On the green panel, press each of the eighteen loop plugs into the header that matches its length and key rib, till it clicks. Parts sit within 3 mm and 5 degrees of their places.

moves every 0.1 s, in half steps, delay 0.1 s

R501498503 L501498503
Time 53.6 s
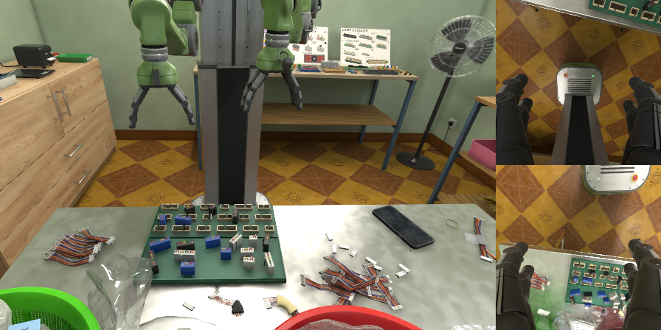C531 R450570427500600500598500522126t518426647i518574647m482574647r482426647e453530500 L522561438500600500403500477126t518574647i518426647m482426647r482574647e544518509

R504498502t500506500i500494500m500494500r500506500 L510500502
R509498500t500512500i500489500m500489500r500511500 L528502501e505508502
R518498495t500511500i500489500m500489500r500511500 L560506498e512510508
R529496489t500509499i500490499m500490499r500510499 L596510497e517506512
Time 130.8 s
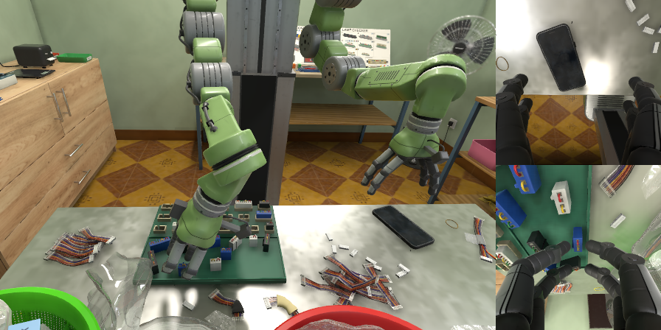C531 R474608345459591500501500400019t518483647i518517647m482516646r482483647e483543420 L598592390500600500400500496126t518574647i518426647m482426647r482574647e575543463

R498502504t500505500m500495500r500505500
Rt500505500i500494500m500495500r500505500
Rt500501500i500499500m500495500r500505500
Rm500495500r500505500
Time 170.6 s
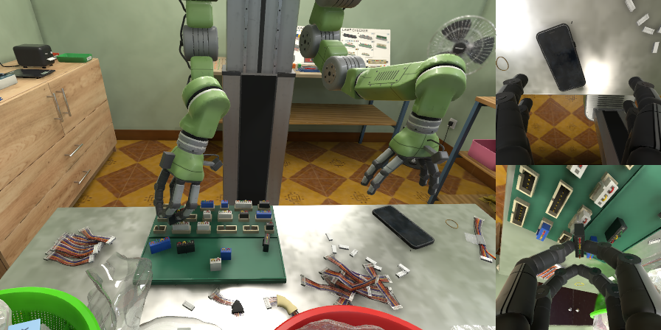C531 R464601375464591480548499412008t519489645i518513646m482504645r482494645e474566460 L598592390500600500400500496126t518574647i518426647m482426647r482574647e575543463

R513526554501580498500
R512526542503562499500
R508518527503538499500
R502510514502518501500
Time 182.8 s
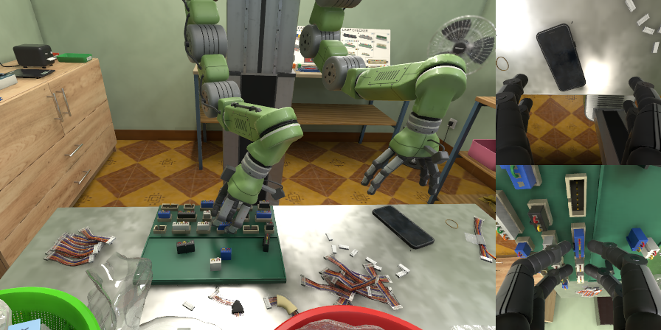C531 R492609375457590498502499400019t518484646i518519647m482516647r482484646e487561446 L598592390500600500400500496126t518574647i518426647m482426647r482574647e575543463

R498480499
R496472489
R492472474
R486482443501500498500
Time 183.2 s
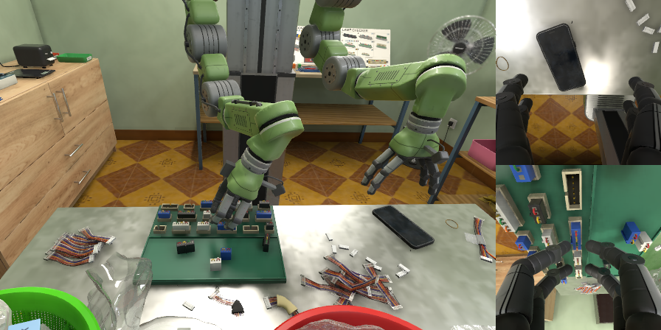C531 R492604373457590498502498400018t518483646i518517647m482517647r482484646e487559444 L598592390500600500400500496126t518574647i518426647m482426647r482574647e575543463

R479492419502498496500
R476498406502498496500
R475498408500498496500
R481500430
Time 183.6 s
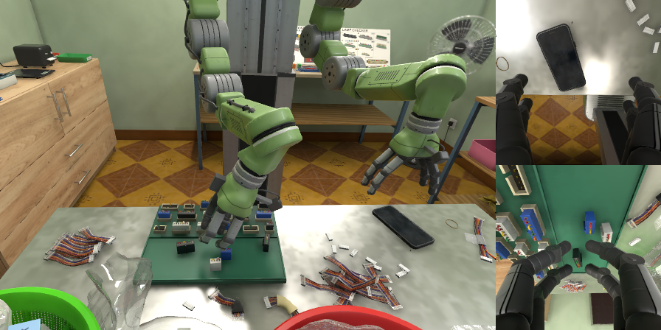C531 R488604354458591500503501400018t518484646i518517647m482517647r482484646e488549428 L598592390500600500400500496126t518574647i518426647m482426647r482574647e575543463

R487500459
R494500484
hold
hold
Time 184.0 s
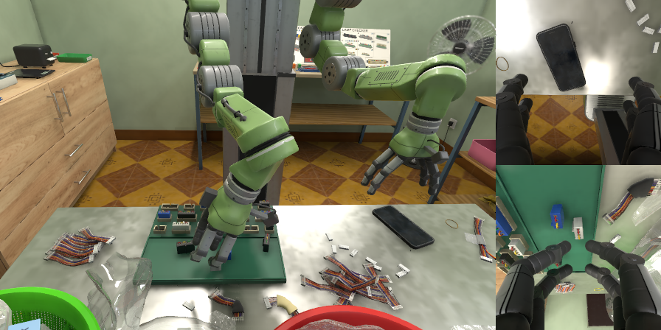C531 R486604348459591499503500400018t518484646i518517647m482517647r482484646e488545423 L598592390500600500400500496126t518574647i518426647m482426647r482574647e575543463

R499500502
R500500500500498500500
R500504500500490500500
R503510499500484500500
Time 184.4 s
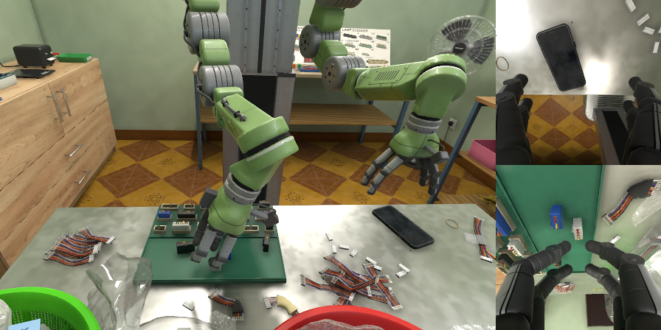C531 R486604348459591497506500400018t518484646i518517647m482517647r482484646e488546423 L598592390500600500400500496126t518574647i518426647m482426647r482574647e575543463

R502516501500488500500
R499516502
R499516502
R499512502t500502500i500497500m500497500r500502500
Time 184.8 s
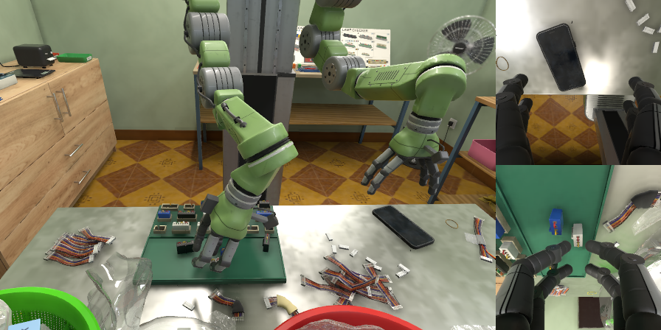C531 R487608348459591496511500401018t518484646i518517647m482517647r482484646e488546424 L598592390500600500400500496126t518574647i518426647m482426647r482574647e575543463

R499506502t500505500i500495500m500495500r500504500
Ri500495500m500495500
Rt500505500i500494500m500494500r500504500
Rt500499500i500499500m500495500r500504500
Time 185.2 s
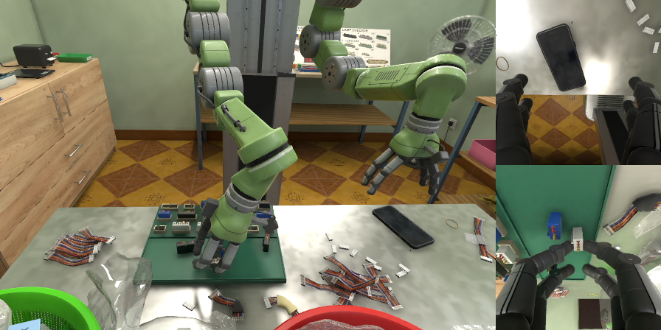C531 R487609348459591495511500401010t518488647i518513647m482511647r482488646e488546424 L598592390500600500400500496126t518574647i518426647m482426647r482574647e575543463

Rt500499500m500494500r500504500
Rm500494500r500504500
Rr500504500
Rr500505500
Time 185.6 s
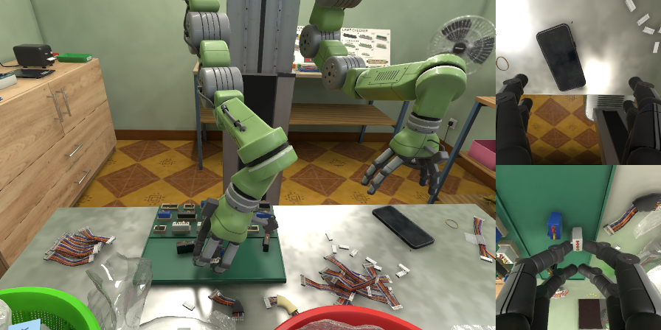C531 R487609348459591495511500401011t518486647i518513647m482506647r482491647e488546424 L598592390500600500400500496126t518574647i518426647m482426647r482574647e575543463

Rt500506498i500491497m500491496r500507497
Rt500517492i500475488m500476486r500522488
Rt500526485i500464477m500464474r500534476
R499496502t500528483i500461473m500462470r500536473
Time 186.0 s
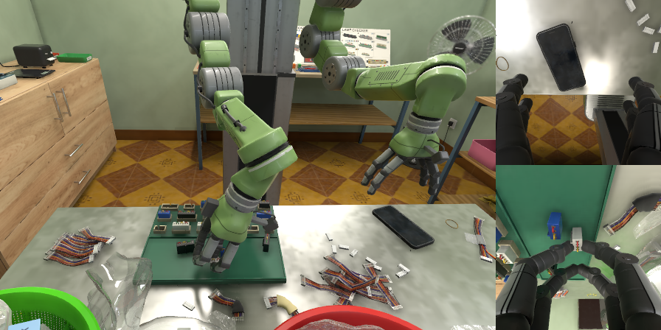C531 R487609348459591495511500401006t518489646i518510646m482504646r482494646e488546424 L598592390500600500400500496126t518574647i518426647m482426647r482574647e575543463

R499484502t500527484m500462471
R498470505i500462474
R491460516
R484458530
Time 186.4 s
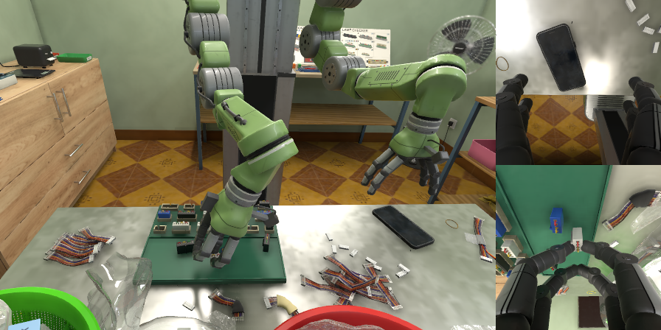C531 R486604349459591495511500401005t518489646i518510646m482503646r482494645e488548426 L598592390500600500400500496126t518574647i518426647m482426647r482574647e575543463

R472472558500504500500
R461490583
R455500596502506501500
R454500598502506501500
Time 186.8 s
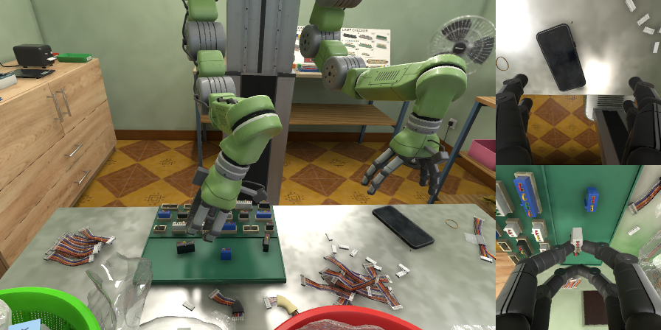C531 R480600363460592495509499400005t518489646i518510646m482503646r482494645e483558439 L598592390500600500400500496126t518574647i518426647m482426647r482574647e575543463

R454500598502506501500
R455502596504506502500
R455502596504506502500
R457504592502506501500
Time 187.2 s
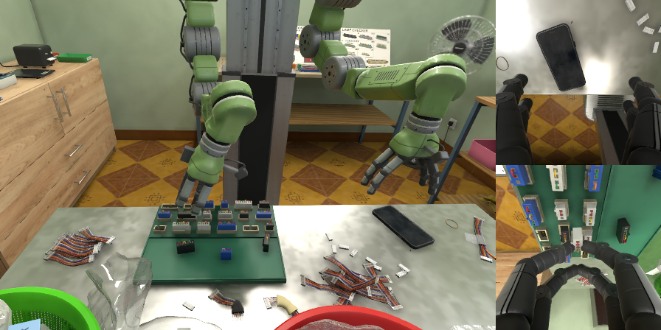C531 R470600383460592497506499400005t518489646i518510646m482503646r482494645e476565457 L598592390500600500400500496126t518574647i518426647m482426647r482574647e575543463

R467516570502506501500
R478528545
R490528522
R496520509
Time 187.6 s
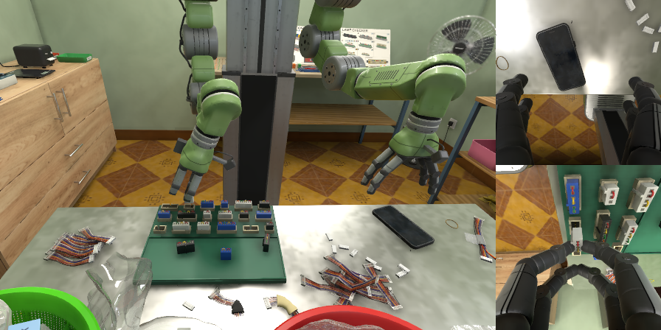C531 R465605394460592498504500400005t518489646i518510646m482503646r482494645e473568467 L598592390500600500400500496126t518574647i518426647m482426647r482574647e575543463

R499510502
hold
R499498502
hold
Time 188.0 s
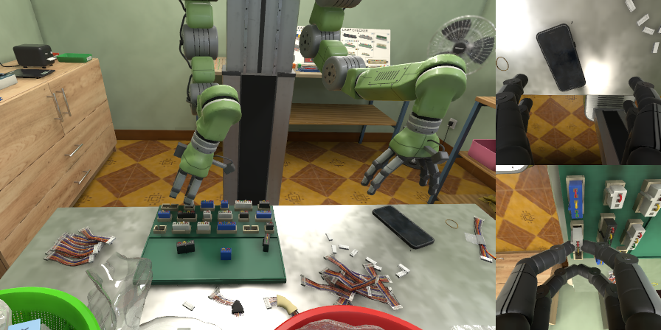C531 R465606394460592499503500400005t518489646i518510646m482503646r482494645e473568467 L598592390500600500400500496126t518574647i518426647m482426647r482574647e575543463

hold
R499500502497500501500
R499504502493498501500
R499508502
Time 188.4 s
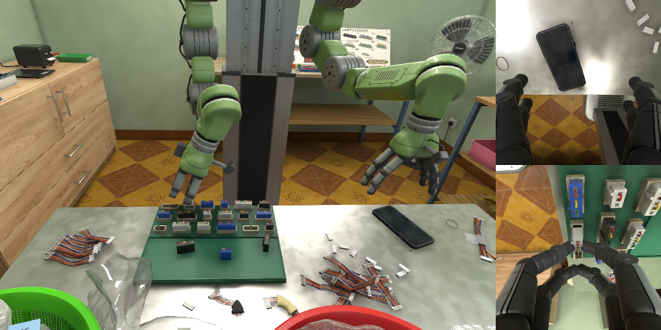C531 R465606394459591496504498400005t518489646i518510646m482503646r482494645e473569469 L598592390500600500400500496126t518574647i518426647m482426647r482574647e575543463

R498512504
R498516504
R498520504
R498526504
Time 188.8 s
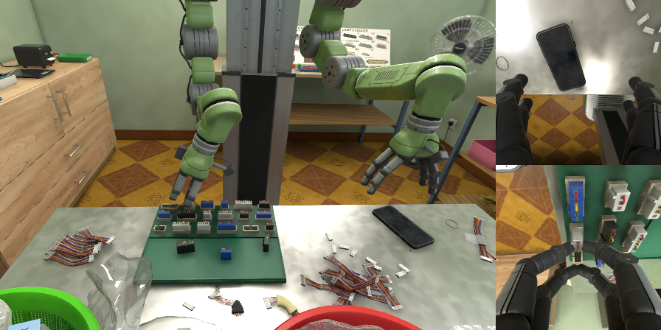C531 R465608394459591495504496400005t518490645i518511646m482503646r482494645e473569470 L598592390500600500400500496126t518574647i518426647m482426647r482574647e575543463

R497530503
R497526503
R496518505
R498506504
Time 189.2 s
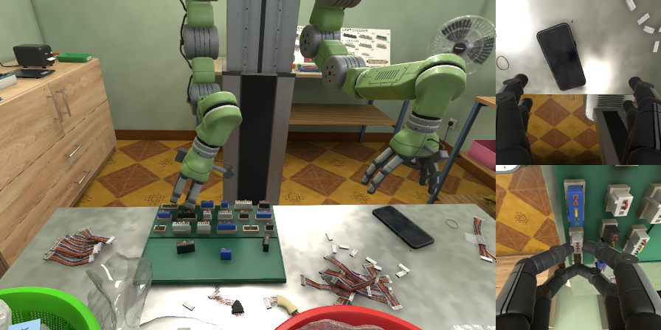C531 R465610394460591494504496400005t518489645i518510646m482503646r482494645e472570470 L598592391500600500400500496126t518574647i518426647m482426647r482574647e575543463

R498494504
R499492502
hold
hold
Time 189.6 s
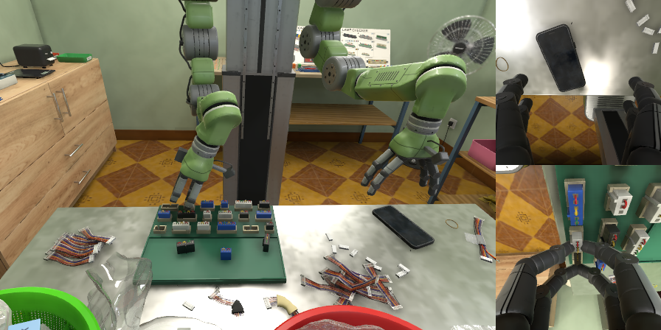C531 R465610394459591496504497400005t518489645i518510646m482503646r482494645e473570470 L598592390500600500400500496126t518574647i518426647m482426647r482574647e575543463

hold
Rt500521489i500470482m500470480r500528482
Rt500507497i500489495m500489495r500511495
Rt500499500i500501500m500501500r500499500
Rt500499500i500501500
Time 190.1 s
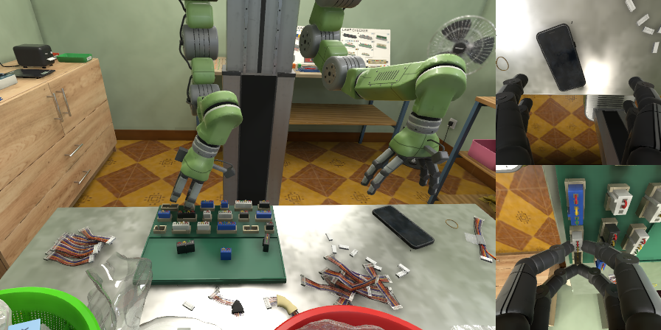C531 R465609394459591495504497400008t519488646i518512646m482505647r482493646e473569470 L598592390500600500400500496126t518574647i518426647m482426647r482574647e575543463

Rt500499500i500501500m500501500r500499500
Rt500499499i500501499m500501499r500499499
Rt500497499i500503499m500503499r500497499
Ri500503500r500497500
Rt500498500m500505500r500495500
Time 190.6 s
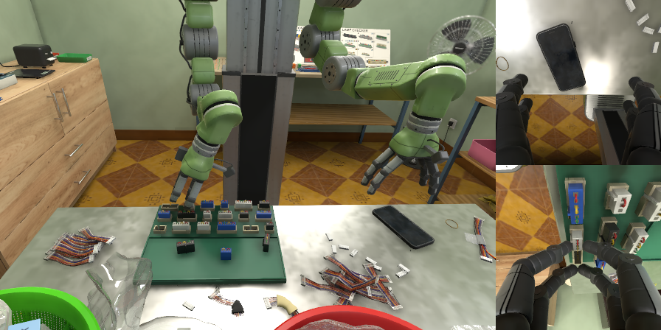C531 R465609394459591495504497400014t519485645i518514646m482507646r482490645e473569470 L598592390500600500400500496126t518574647i518426647m482426647r482574647e575543463

Rt500499501m500509501r500495501
R500496504t500500501r500495501
R503480503503502499500t500500501i500501500
R505464502506502501500
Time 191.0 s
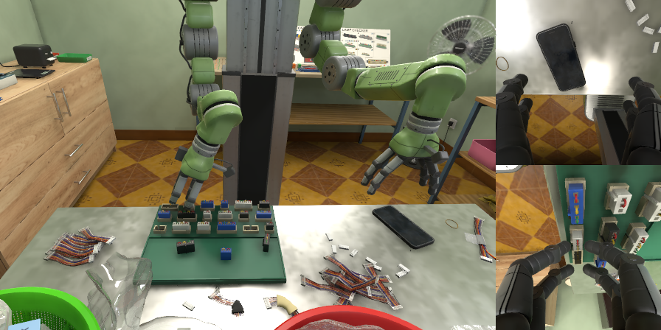C531 R465608394459591496504497400017t519483646i518516646m482516647r482485646e473569469 L598592390500600500400500496126t518574647i518426647m482426647r482574647e575543463

R504472502
R502488501
hold
Rt500502500i500498500m500497499r500502500
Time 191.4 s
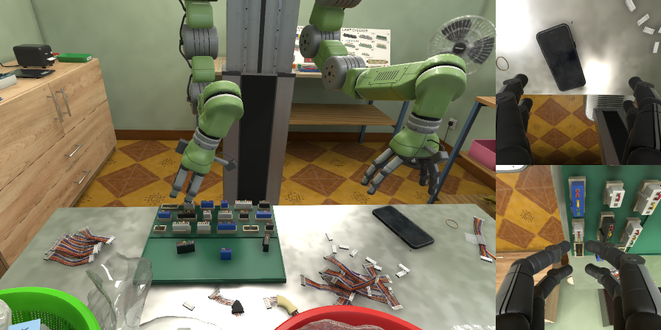C531 R466604394459591498503500400018t519483646i518517646m482517647r482484646e473568467 L598592390500600500400500496126t518574647i518426647m482426647r482574647e575543463

R499500502t500504500i500496500m500494499r500504500
Rt500504500m500495500r500505500
Rt500504500i500496500m500496500r500505500
Rt500504500i500496500m500496500r500505500
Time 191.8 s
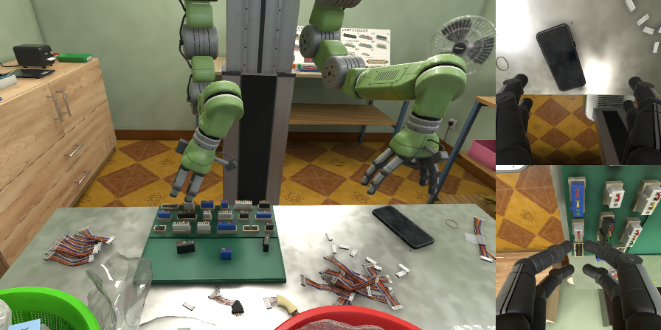C531 R466604394459591498503500400010t519487646i518513646m482512646r482488646e473568467 L598592390500600500400500496126t518574647i518426647m482426647r482574647e575543463

Rt500504500i500496500m500495500r500505500
Rt500504500i500496500r500505500
Rt500504500i500496500m500495500r500505500
R499500502t500504500i500496500
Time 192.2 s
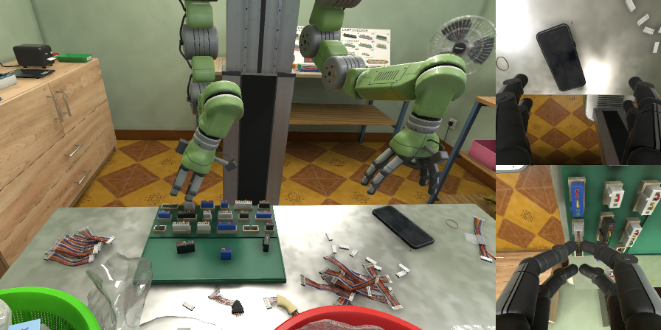C531 R466604394459591498503500400000t519492646i518509646m482508647r482493647e473568467 L598592390500600500400500496126t518574647i518426647m482426647r482574647e575543463

R499508502t500501500i500499500m500498499r500502499
R497514501t500508497i500488495m500487494r500513494
R497516503t500517491i500475486m500474485r500527485
R497512503t500520489i500471483m500470482r500530482
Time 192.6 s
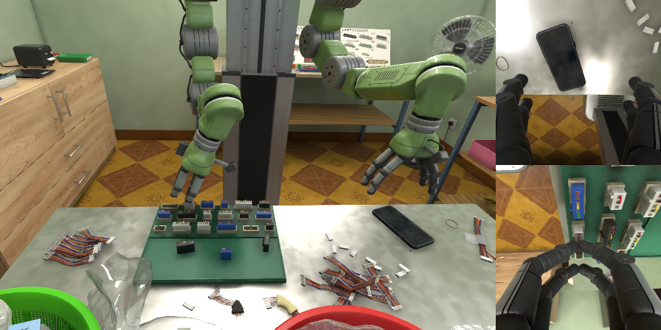C531 R466606394459591498503500400000t519496646i518506646m482506646r482495647e473568468 L598592390500600500400500496126t518574647i518426647m482426647r482574647e575543463

R498514505t500515491i500477487m500474485r500526485
R498518505t500516491i500476486m500473484r500526484
Rt500514493i500479489m500476487r500524487
R498516505503500499500t500511494i500482491m500480489r500520489
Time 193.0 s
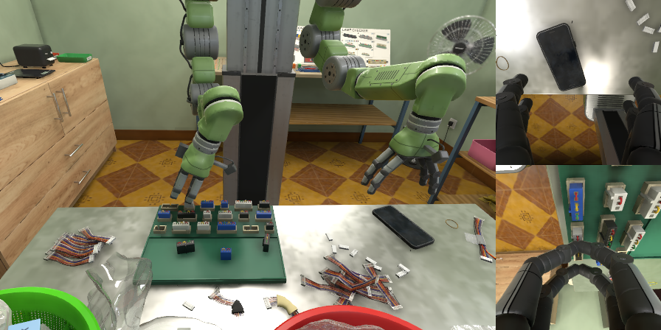C531 R466607394459591497503499400000t518496645i518505645m482505646r482495646e473568468 L598592391500600500400500496126t518574647i518426647m482426647r482574647e575543463

R498508504t500506497i500489494m500487493r500513493
R501496503t501495500i500502499m500501498r500499498
R501488503t501488501i500511501m500510500r500489500
R501482503t501488501i500512502m500511500r500489500
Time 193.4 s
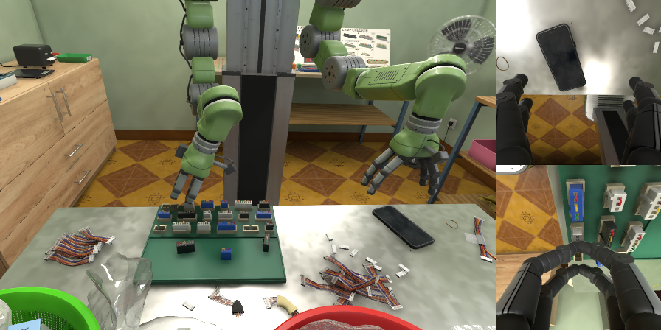C531 R466606394460592499503500400000t518494645i518505644m482507646r482494646e473568467 L598592390500600500400500496126t518574647i518426647m482426647r482574647e575543463

R501486503t500492501r500491501
R499492502m500504501
hold
hold
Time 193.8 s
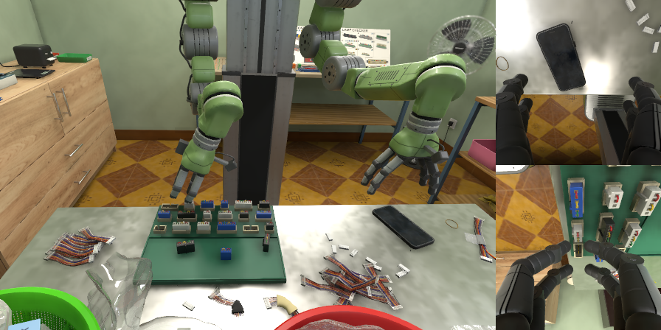C531 R466604394459591498503500400017t519483646i518516646m482517647r482484646e473568467 L598592390500600500400500496126t518574647i518426647m482426647r482574647e575543463

R512498492500490500500t500498500i500502500m500501500r500498500
R530496481500474500500
R559496461500452500500t500499500
R584496443500432500500
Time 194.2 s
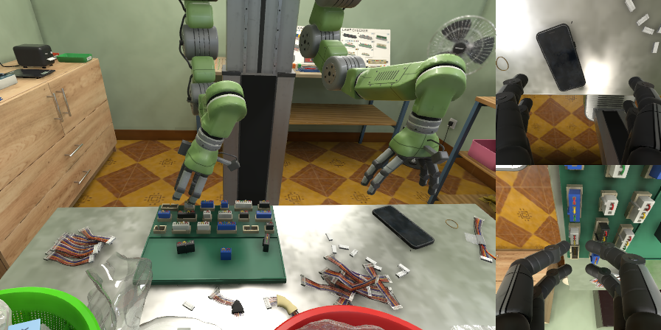C531 R471604391460591494516500401020t518482646i518518646m482518647r482482647e475568465 L598592390500600500400500496126t518574647i518426647m482426647r482574647e575543463

R597498434498422499500
R600498433498420499500
R602498434498418499500
R604498434499418497500
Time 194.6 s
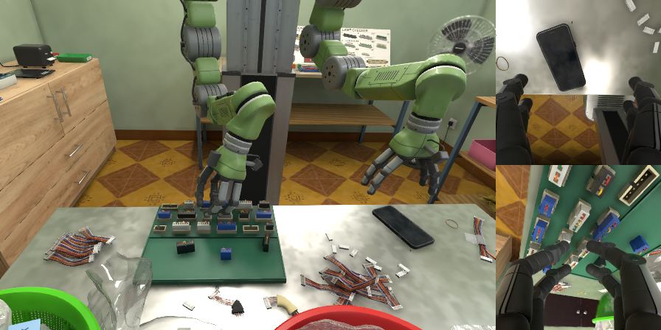C531 R488604378466591476559501420021t518482646i518518646m482518647r482482647e479567461 L598592390500600500400500496126t518574647i518426647m482426647r482574647e575543463

R603498436499418497500
R597498438499422497500
R575500454499440497500
R545500472497462497500
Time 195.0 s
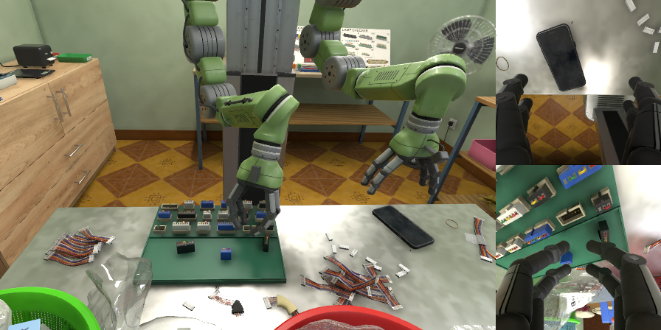C531 R513604363487591462595501470021t518482646i518518646m482518647r482482647e486564452 L598592390500600500400500496126t518574647i518426647m482426647r482574647e575543463

R520500489497480497500
R505500498
hold
R497500501500500500500
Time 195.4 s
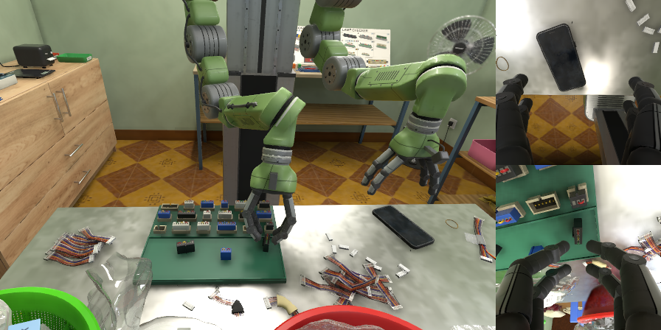C531 R517604360493591460598500483021t518482646i518518646m482518647r482482647e486564452 L598592390500600500400500496126t518574647i518426647m482426647r482574647e575543463

hold
hold
R497512501
R497524501
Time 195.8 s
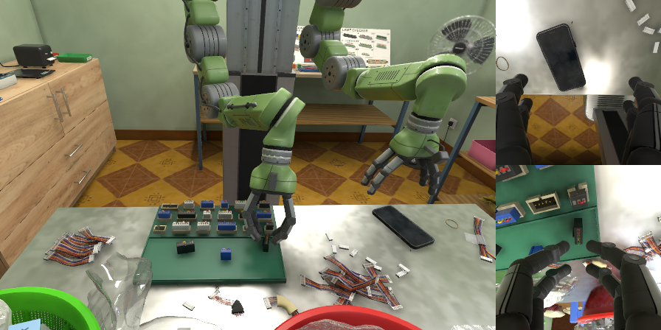C531 R517604360493591460598500483021t518482646i518518646m482518647r482482647e486564452 L598592390500600500400500496126t518574647i518426647m482426647r482574647e575543463

R497524503
R499516502t500502500i500498500m500497500r500503500
R499510502t500504500i500495500m500495500r500505500
R499502502t500504500m500495500r500505500
